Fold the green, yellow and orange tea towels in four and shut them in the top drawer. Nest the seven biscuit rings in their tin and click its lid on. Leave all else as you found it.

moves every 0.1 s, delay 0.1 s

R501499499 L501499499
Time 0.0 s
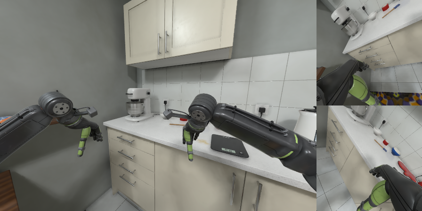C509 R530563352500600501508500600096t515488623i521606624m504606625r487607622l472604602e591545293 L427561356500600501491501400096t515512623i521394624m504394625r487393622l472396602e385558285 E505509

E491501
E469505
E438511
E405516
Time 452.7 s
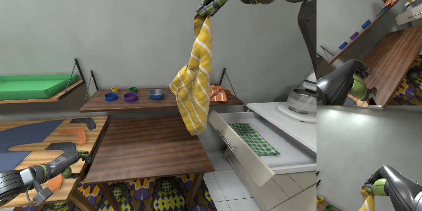C532 R535483362445556563489421560000t516544625i521553626m504547626r487547622l473548609e606535292 L416622313509597524469526409041t515481624i521425626m504425625r487425622l472424609e366561216 E494532

R496533495497495498500e511516495
R496533495496495498500e510516495
R496533495496495498500t500517494e510515494
R496534495497495498500
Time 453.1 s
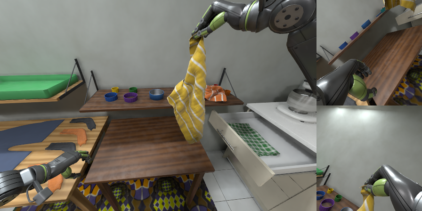C532 R532498360443561556481425563000t516543625i521552626m503546626r487547622l473548609e611542290 L416622313509597524469526409041t515481624i521425626m504425625r487425622l472424609e366561216 E494532

R496534495497495498500
R496533495496495497500
R496530495496495497500
R497527496497496498500
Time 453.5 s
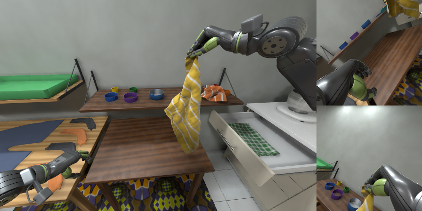C532 R530513358441565548474428565000t516543625i521552626m503546626r487547622l473548609e615548287 L416622313509597524469526409041t515481624i521425626m504425625r487425622l472424609e366561216 E494532

R497522496498497499500
R498516497498498499500
R499508498
hold
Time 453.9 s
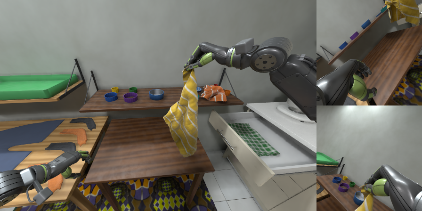C532 R529523357441568543470431566000t516543625i521552626m503546626r487547622l473548609e617552285 L416622313509597524469526409041t515481624i521425626m504425625r487425622l472424609e366561216 E494532

hold
hold
hold
hold
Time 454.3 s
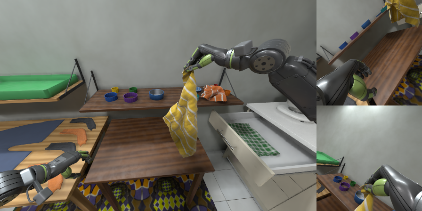C532 R529524357441568543469432566000t516543625i521552626m503546626r487547622l473548609e617553285 L416622313509597524469526409041t515481624i521425626m504425625r487425622l472424609e366561216 E494532

hold
hold
hold
L506493502499499498500t500504500i500496500m500496500r500495500l500495500
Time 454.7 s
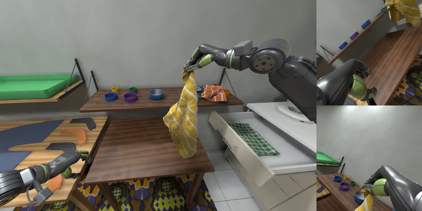C532 R529524357441568543469432566000t516543625i521552626m503546626r487547622l473548609e617552285 L416622313509597524469526409041t515481624i521425626m504425625r487425622l472424609e366561216 E494532

L514486505499499495500t500505500i500495500
L521479509498499493500
L526475511497498491500
L530471513496497490500m500499500
